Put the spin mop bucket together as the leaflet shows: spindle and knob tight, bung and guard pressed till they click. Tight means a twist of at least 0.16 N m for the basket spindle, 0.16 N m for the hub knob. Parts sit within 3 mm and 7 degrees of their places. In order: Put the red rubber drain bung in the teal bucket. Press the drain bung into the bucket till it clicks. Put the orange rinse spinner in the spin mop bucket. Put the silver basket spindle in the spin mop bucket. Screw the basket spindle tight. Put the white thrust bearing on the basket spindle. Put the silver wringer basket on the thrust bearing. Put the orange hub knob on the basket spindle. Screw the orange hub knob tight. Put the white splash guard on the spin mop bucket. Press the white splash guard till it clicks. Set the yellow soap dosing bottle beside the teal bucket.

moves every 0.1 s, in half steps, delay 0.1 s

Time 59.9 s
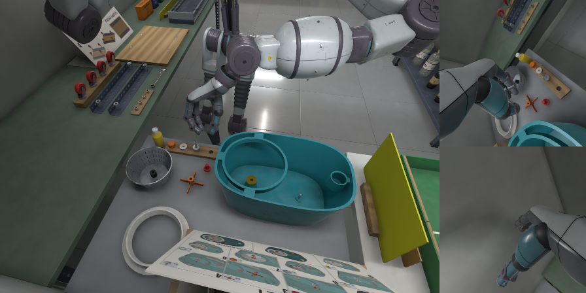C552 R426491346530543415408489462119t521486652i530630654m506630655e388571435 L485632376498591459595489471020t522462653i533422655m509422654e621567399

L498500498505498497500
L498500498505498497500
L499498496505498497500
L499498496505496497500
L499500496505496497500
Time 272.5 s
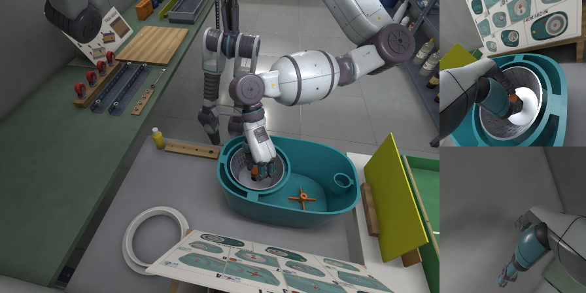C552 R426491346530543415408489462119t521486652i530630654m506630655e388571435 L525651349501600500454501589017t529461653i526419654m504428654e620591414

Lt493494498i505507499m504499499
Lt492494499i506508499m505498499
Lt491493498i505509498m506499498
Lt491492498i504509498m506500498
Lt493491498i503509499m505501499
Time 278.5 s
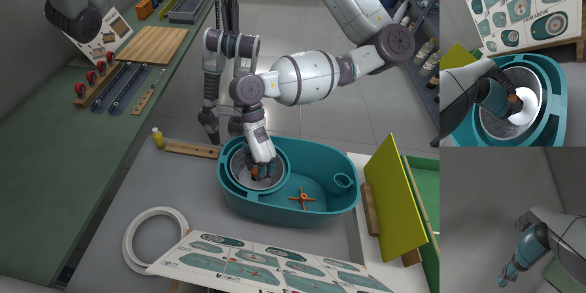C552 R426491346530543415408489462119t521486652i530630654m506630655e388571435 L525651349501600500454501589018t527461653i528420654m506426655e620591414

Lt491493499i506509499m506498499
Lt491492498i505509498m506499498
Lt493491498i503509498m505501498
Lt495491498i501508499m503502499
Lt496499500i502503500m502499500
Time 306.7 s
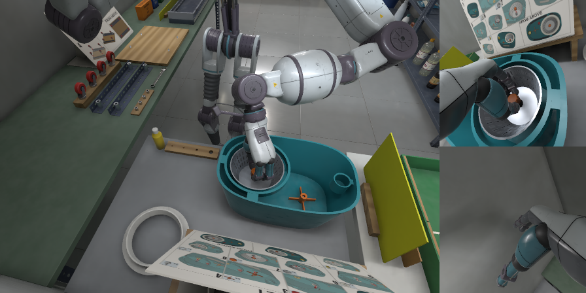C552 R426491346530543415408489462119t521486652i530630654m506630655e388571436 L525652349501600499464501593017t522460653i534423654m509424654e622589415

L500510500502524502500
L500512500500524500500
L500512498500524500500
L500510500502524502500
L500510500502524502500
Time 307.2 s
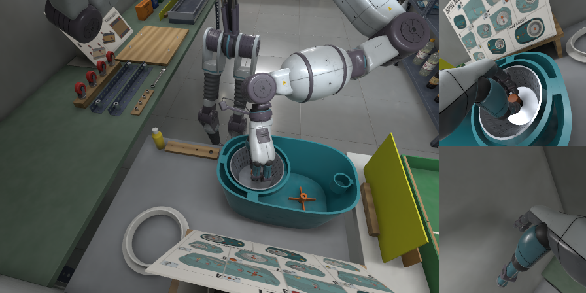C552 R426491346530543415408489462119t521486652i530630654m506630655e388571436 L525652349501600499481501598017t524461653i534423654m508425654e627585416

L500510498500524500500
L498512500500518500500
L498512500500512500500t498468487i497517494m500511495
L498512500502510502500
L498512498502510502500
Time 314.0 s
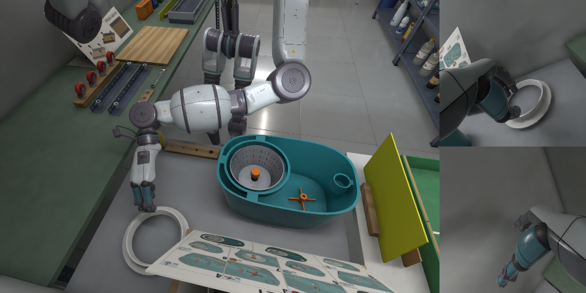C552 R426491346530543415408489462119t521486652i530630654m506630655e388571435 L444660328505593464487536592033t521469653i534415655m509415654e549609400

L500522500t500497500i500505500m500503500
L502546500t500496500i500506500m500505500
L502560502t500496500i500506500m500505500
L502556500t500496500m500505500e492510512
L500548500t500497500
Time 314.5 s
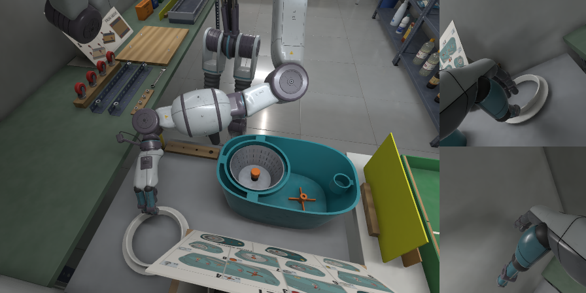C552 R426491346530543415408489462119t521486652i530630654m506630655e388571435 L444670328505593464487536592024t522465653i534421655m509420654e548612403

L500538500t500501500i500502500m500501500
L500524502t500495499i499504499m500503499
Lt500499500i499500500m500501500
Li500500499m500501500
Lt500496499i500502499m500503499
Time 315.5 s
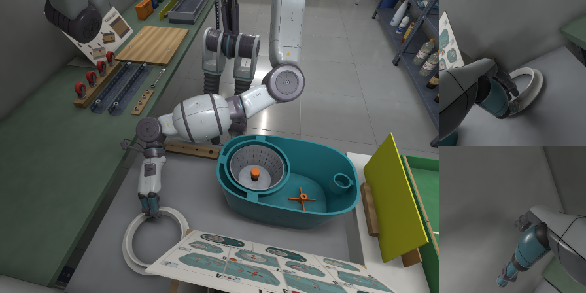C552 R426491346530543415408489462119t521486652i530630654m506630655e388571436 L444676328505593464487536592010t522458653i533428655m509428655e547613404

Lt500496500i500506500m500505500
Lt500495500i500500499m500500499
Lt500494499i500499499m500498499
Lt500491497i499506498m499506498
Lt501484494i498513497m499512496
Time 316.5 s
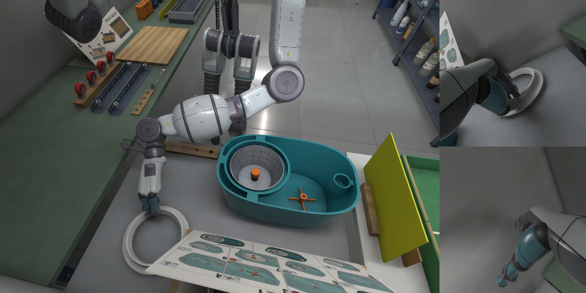C552 R426491346530543415408489462119t521486652i530630654m506630655e388571436 L444676328505593464487536592000t522452653i534434655m509433654e547613404

L500498500
L500486500
L500468500502502500500
L500446500500506500500e520482481
L500428500500508500500e527476476
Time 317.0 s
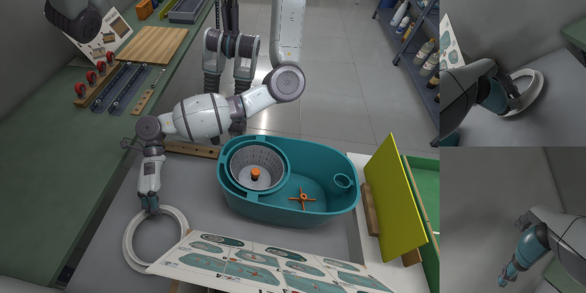C552 R426491346530543415408489462119t521486652i530630654m506630655e388571435 L444673328505593465487536593000t521453653i534434655m508433655e548612404

L504408499500512500500e535472472
L504396499500514500500e541466471
L511390502500516500500e547462469
L520390506500516500500e555460472
L536396513500518500500e568460475
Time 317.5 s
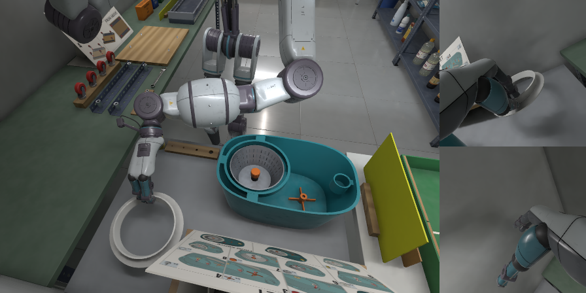C552 R426491346530543415408489462119t521486652i530630654m506630655e388571436 L445646328500593464499536593000t521453653i534434655m508433655e561602395

L547400517500518500500e580460481
L564414523500518500500e594460490
L578428528500518500500e608458499
L591444531500518500500e619458509
L598458536500516500500e625458520
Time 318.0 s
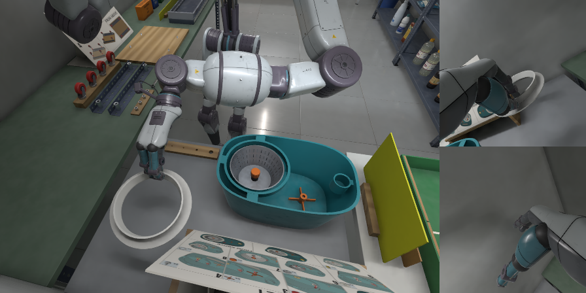C552 R426491346530543415408489462119t521486652i530630654m506630655e388571436 L461623334494593463515537592000t521453653i534434655m508433655e586591393

L605476539500514500500e628456532
L607486538500512502500e627452540
L607494538500512502500e627446546
L607500540502512500500e622440553
L607498538500512500500e619430560
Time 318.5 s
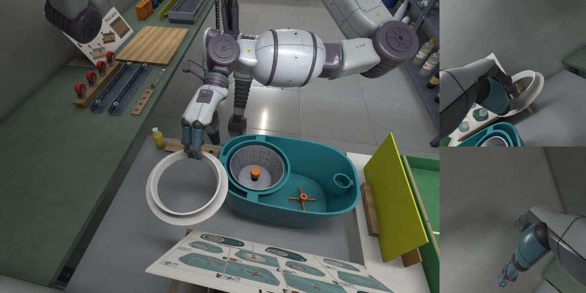C552 R426491346530543415408489462119t521486652i530630654m506630655e388571435 L488618344489592464526538589000t521453653i534434655m508433655e619578404

L608500538500510500500e616418565
L609504540500510500500e609408568
L607500540500512500500
L607500540500512500500
L607506538502514500500
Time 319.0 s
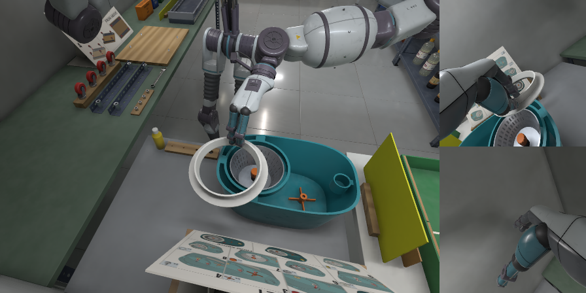C552 R426491346530543415408489462119t521486652i530630654m506630655e388571436 L515617355485592464535539585000t521453653i534434655m508433655e647554422

L602514535500520502500i496514494
L592522529500526502500
L568534522500530500500
L544542513500532500500
L524542505500528502500
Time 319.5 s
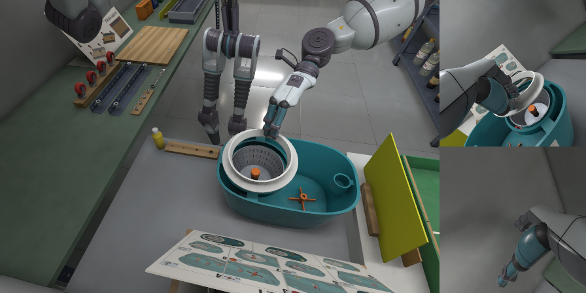C552 R426491346530543415408489462119t521486652i530630654m506630655e388571436 L537623363478592467552540575000t521453653i533434655m508433655e659529436

L513534501500522502500
L504518499
L500506500500504500500
hold
hold
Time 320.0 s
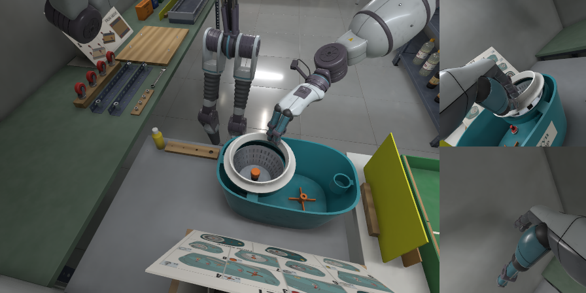C552 R426491345530543415408489462119t521486652i530630654m506630655e388571436 L539629364473592470562540568000t521453653i533434655m508433655e659529437

hold
L500500500500500502500
L500502500498500502500
L500504502497500503500
L500506502497500505500
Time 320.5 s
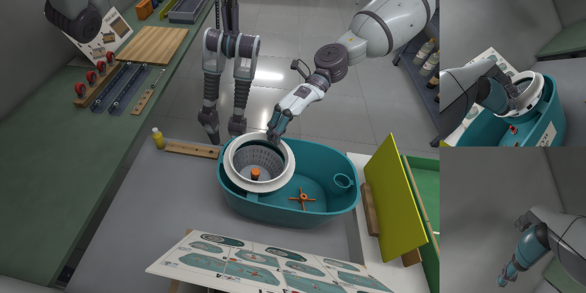C552 R426491346530543415408489462119t521486652i530630654m506630655e388571436 L539629364472591470561541568000t521453653i533434655m508433655e659529437

L500506502497500505500
L500506500497500503500
L500504500497500503500
L500504502
L500506502497500505500
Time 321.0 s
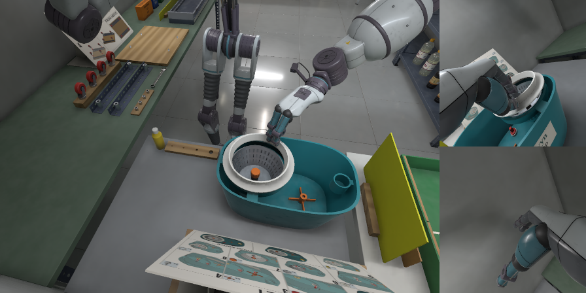C552 R426491346530543415408489462119t521486652i530630654m506630655e388571436 L539630364470590468560544566000t521453653i533434655m508433655e659530437

L500506500
L500508500498500502500
L500510502
L500512502
L500512500
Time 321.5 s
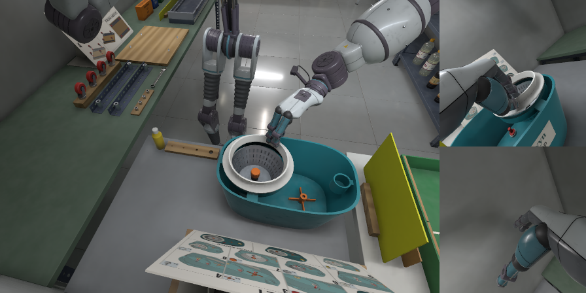C552 R426491346530543415408489462119t521486652i530630654m506630655e388571436 L539632364468589467559546566000t521453653i533434655m508433655e659531436

L498510500
L498510500
L500510500
L502510500
L500506500
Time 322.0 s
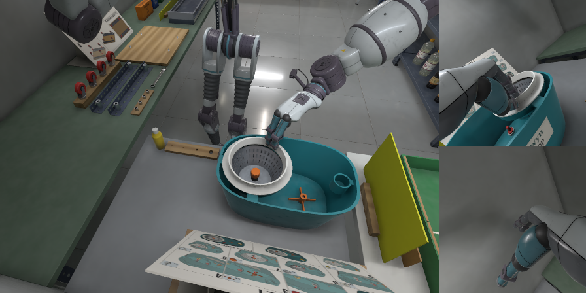C552 R426491346530543415408489462119t521486652i530630654m506630655e388571436 L539635364468589467559546566000t521453653i533434655m508433655e658533436

hold
L500500500
hold
hold
hold
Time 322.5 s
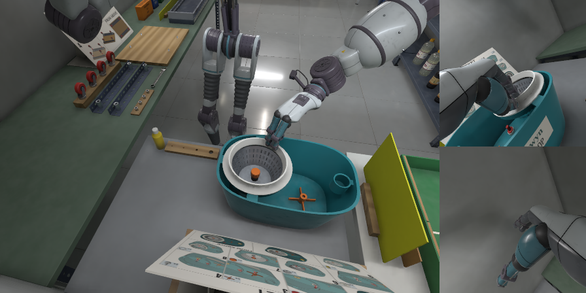C552 R426491346530543415408489462119t521486652i530630654m506630655e388571436 L539636364468589467559546566000t521453653i533434655m508433655e658534435

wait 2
Lt502487496i499507497m500506497
Lt500499500i500501500m500501500
Lt500501500i500499500m500499500
hold
Lt500501499i499499499m500499499
Lt500502500
Lt500506500i500495500m499495500
Lt500510501i500490500m500492500
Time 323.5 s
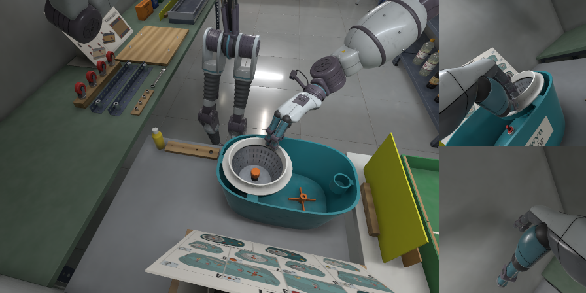C552 R426491346530543415408489462119t521486652i530630654m506630655e388571436 L539636364468589466559546566004t521454652i533430655m508430655e658534435

Lt500511501i501492500
Lt500511501i501496500m501497500
Lt500510501
hold
Lt500509502
hold
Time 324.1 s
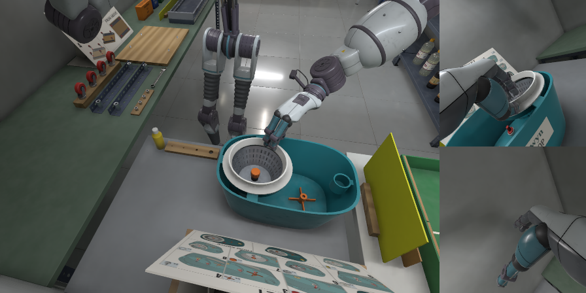C552 R426491346530543415408489462119t521486652i530630654m506630655e388571436 L539635364468588466559547566018t521461652i534423655m509423655e658534435

hold
L500476498t500509502
L497452495502496500500
L489454488507490496500t500501501
L482476483513486493500t500494500
L481490478516482490500t500492499
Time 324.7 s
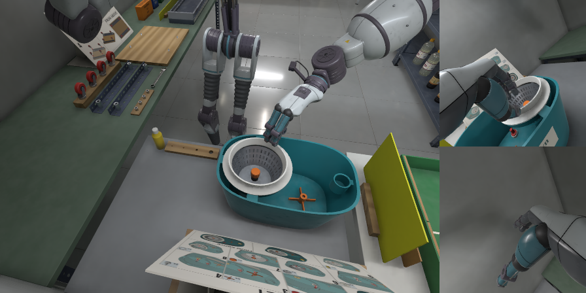C552 R426491346530543415408489462119t521486652i530630654m506630655e388571436 L537628362472591469556542572023t521467654i534423655m509423655e658531436

L478494474520478488500
L476500473524476487500
L474500473524476487500
L474500473522474487500
L471500471522474487500
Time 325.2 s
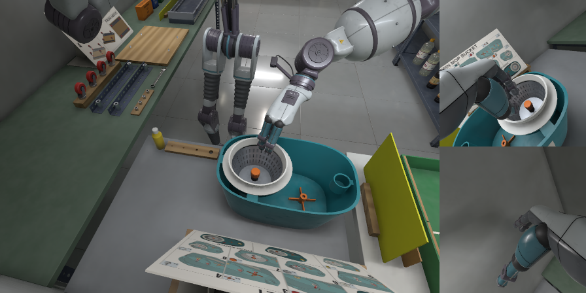C552 R426491346530543415408489462119t521486652i530630654m506630655e388570435 L532627355487598484542520588018t521461653i534423655m509423655e653544427

L473500471523476485500
L473500471523476485500
L476500473520476488500
L481500480516482490500
L489500486510488492500
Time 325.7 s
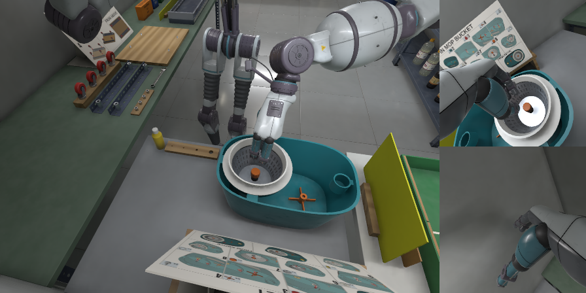C552 R426491345530543415408489462119t521486652i530630654m506630655e388570436 L526628349499600502524498597018t521461653i534423655m509423655e640558415

L494500491
L498500498
L500500500500498500500
hold
L500500500
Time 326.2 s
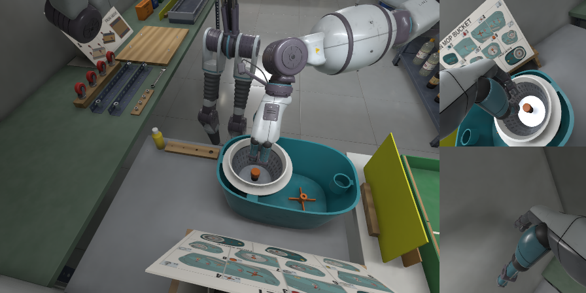C552 R426491346530543415408489462119t521486652i530630654m506630655e388571436 L525628348501600504521496598018t521461653i534423655m509423655e638560413

Li500499500
Lt500513503i501482501m500491501
Lt496542501i500452496m500465500
Lt500567488i498431483m499437489
Lt500566476i496442479m497434480
Lt501544476i495468483m497451477
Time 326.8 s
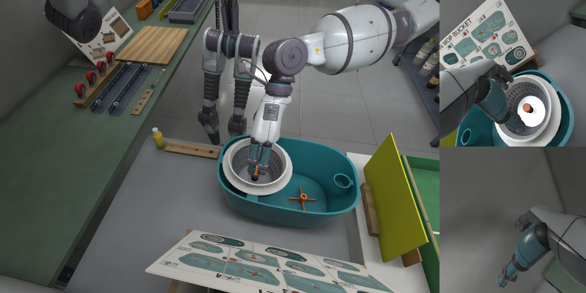C552 R426491346530543415408489462119t521486652i530630654m506630655e388571436 L525628348501600504521496598119t521524646i533356642m508364647e638559413

Lt501520485i497484488
hold
Lt501502497
Lt500501498m500499499
L500506500t500495503i500502502m500502502
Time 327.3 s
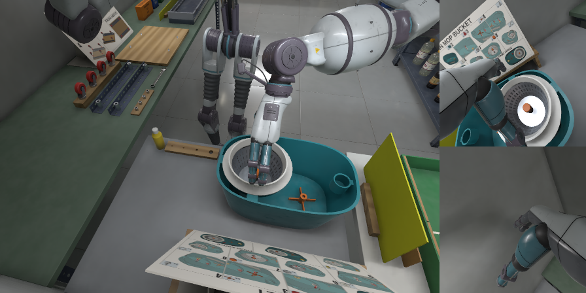C552 R426491346530543415408489462119t521486652i530630654m506630655e388571436 L525628348501600504521496598119t521544630i530340630m506340632e638559413

L500524500i500505505m500505505
L500538500500502502500
L502538500i500501501m500501500
L502530500t500501499i501500500m500500501
L500524500t500499500i500501501m500501501
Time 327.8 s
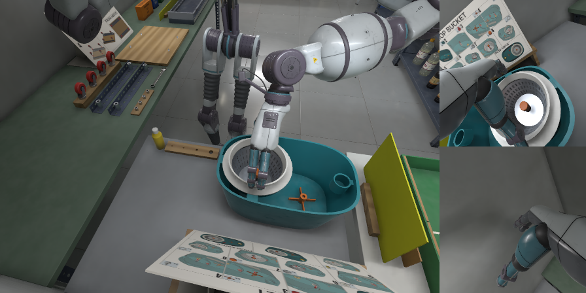C552 R426491346530543415408489462119t521486652i530630654m506630655e388571436 L525635348500600504522496598119t521539634i530344634m506344635e638562414

L500520500t500495503i500505503m500503502
L500512500t500490507i499508505m500505502
Lt500502499i500499500m499500500
Lt500504498i500498499m500498500
Lt500505497
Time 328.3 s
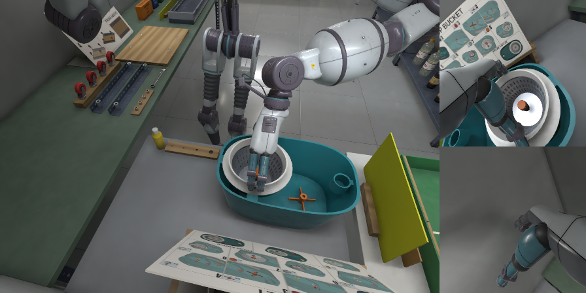C552 R426491346530543415408489462119t521486652i530630654m506630655e388571436 L525638348500600504522496598119t521537635i530346636m506346637e638563414

L500502500m500499500
L500506500
L498512500
L498514500
L500512500
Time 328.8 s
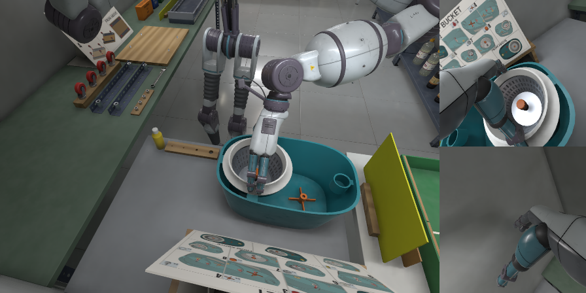C552 R426491346530543415408489462119t521486652i530630654m506630655e388571436 L525640348500600504522496598119t521539634i530345635m506345637e637564414

L502512500
L500516500t500498501
L500518502
L502520502
L502520500t501496503
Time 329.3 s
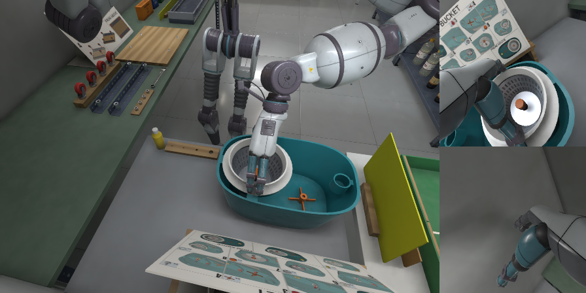C552 R426491346530543415408489462119t521486652i530630654m506630655e388571436 L525641349500600504522496598119t521541632i530345635m505344636e637565414

L502522500t501497502
Lt501495504i500503502m501502501
L502522500
hold
hold
L502522502
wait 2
L502494500t500496503i500501501m500501501
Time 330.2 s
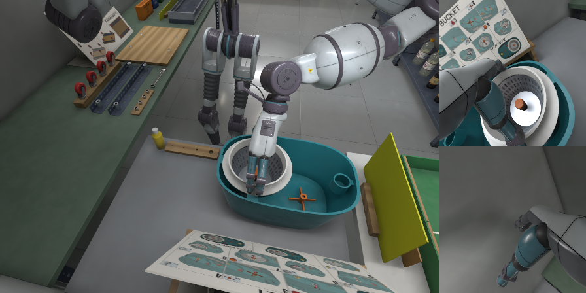C552 R426491346530543415408489462119t521486652i530630654m506630655e388571436 L525641349501600504521496598119t521542632i530346636m505344635e637565414

L500466500500500500500t500499500i500501500
L500446498t500502499i499500500m500499499
L500442500t500504497i500499499m500498498
L501454504t500505497i500494495m500496496
L500466502i500495495m500496497
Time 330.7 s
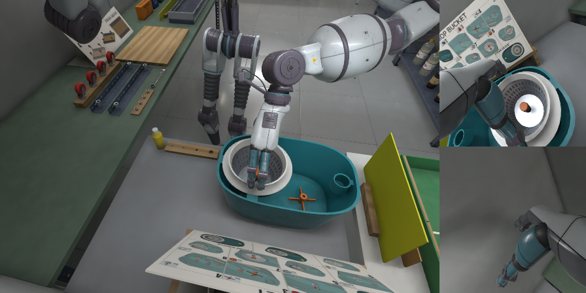C552 R426491345530543415408489462119t521486652i530630654m506630655e388570435 L525633348500600503521497598119t521542632i530346636m506344635e638562414

L500482500t500501499
L500496498m500499499
hold
hold
hold
